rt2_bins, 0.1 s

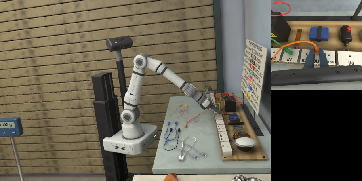R 639 145 892, 64 34 -68, 47 -88 0, 11. Base. Camera 1146 -1566 1534, -53 81 -25, 85 51 -12

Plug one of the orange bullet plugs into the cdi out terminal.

0 129 128 125 128 128 128 255 128 128 128
